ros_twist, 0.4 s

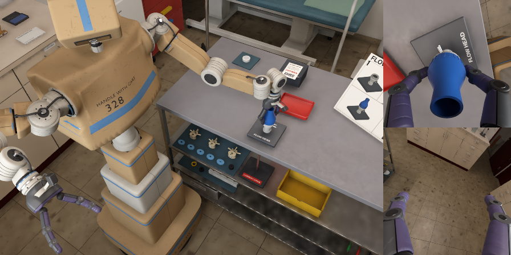R 356 -463 1251, 87 -2 -50, 17 -92 34, 126, tips 0 -74 146, 0 74 147. L 492 423 900, 0 0 -100, -33 -94 0, 52, tips 0 34 146, 0 -35 146. Base. Camera 837 -569 2042, -41 51 -76, 82 57 -6

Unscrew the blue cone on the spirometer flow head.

right_twist: {linear: {x: 0.001, y: -0.001, z: -0.001}, angular: {x: 0.00, y: 0.00, z: 0.00}}
right_gripper: {position: 0.126}
right_thumb: {thumb_x: 0.000, thumb_y: 0.000, thumb_z: 0.000}
right_index: {index_x: 0.000, index_y: 0.000, index_z: 0.000}
left_twist: {linear: {x: 0.000, y: 0.000, z: 0.000}, angular: {x: 0.01, y: 0.00, z: 2.10}}
left_gripper: {position: 0.037}
left_thumb: {thumb_x: 0.000, thumb_y: 0.000, thumb_z: 0.000}
left_index: {index_x: 0.000, index_y: 0.000, index_z: 0.000}
cmd_vel: {linear: {x: 0.000, y: 0.000}, angular: {z: 0.000}}
